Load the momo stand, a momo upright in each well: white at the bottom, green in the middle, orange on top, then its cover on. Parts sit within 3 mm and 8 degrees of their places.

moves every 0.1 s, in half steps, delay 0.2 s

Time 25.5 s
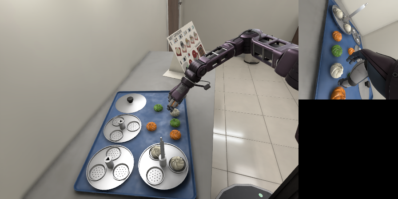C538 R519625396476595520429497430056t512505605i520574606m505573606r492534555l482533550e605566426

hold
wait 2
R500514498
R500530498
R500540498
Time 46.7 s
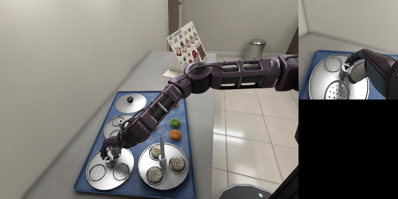C538 R450628331472592472422496563026t513520605i520558605m505559605r492534556l482533550e534571367

Rt500499500i500501500m500496500
Rt500499500m500496501
Rt500502499i500499500m500501500
Rt500508498i499496499m500499499r500500499l500500499
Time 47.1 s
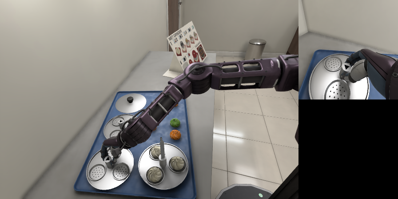C538 R450629331472592472422496563023t513521605i520557605m505555605r492534556l482533550e534571367

R502492498m500500499r500500497l501500498
R502482498m500498499
R506460499500498500500t501507499i500496500m500497499l501500498e501470512
R512436499500492500500t502508499m500496499r500500498l500500498e504454524
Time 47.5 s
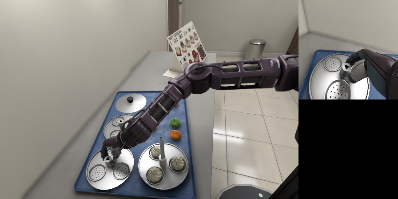C538 R450628331473592472422496563021t512522604i520557605m505556605r492534554l482533549e534571367

R524412500500482500500t502509498i500495499r500500498
R536398499500476500500t502510497i499494498r500500498l500500498
R546394500500470500500t502511497i499493498m500496498r500500498l501501498
R552392499500468500500m500495498r500500498e532440559
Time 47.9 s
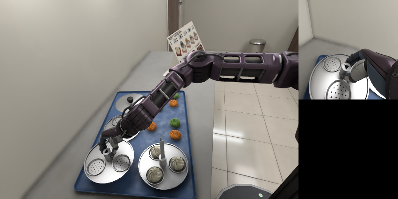C538 R453614331475592470417496556020t512523604i520557606m505555605r492533552l482533547e535563372

R558396498500468500500r500500498l500501498e538440557
R566400496500468500500r500501498e539446552
R572414493500472498500e539454547
R576434493500478498500
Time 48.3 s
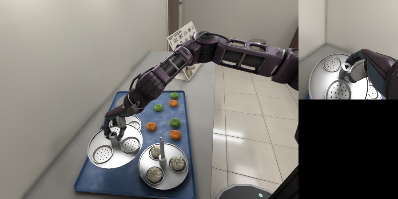C538 R466591331482592465406495535020t513523604i520556605m505555605r492534549l482534544e543549387

R584462492500486498500
R596484491r500501499l500501499
R600502490
R594510491e529494529
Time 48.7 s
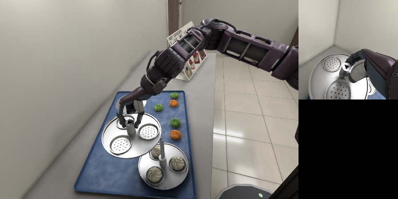C538 R480582330487592463403496525020t513523604i520556605m505555605r492534548l482534544e549544394

R575514491e522496522
R552514493e513500515
R528510495
R512504497
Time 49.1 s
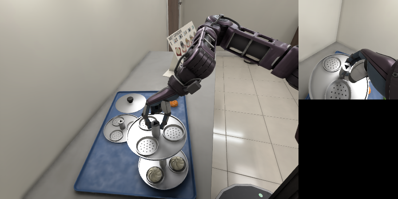C538 R497584328487592463403496524020t513523604i520556605m505555605r492535547l482535543e555543400

hold
hold
hold
R502502496504506500500
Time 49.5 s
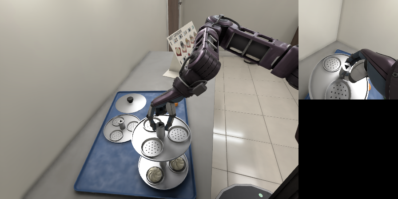C538 R499586328487592463403496524020t513523604i520556605m505555605r492535547l482535543e556544401

R504508496506514499500
R504510496504514502500
R504510498
R502510498
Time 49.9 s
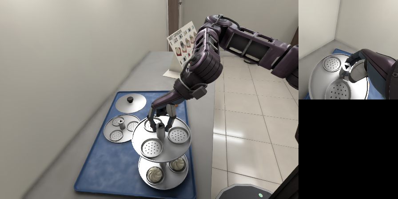C538 R499587328485593466405496530020t513523604i520556605m505555605r492535547l482535543e554543399

R502510498
R502510498
R502510498
R502510498
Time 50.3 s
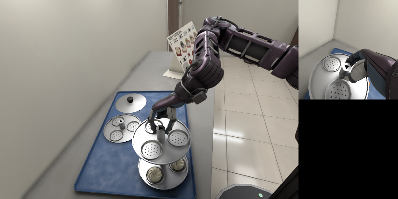C538 R500589328484593466405495532020t513523604i520556605m505555605r492535547l482535543e553544399

R502510498
R502510498
R502512498
R502510498
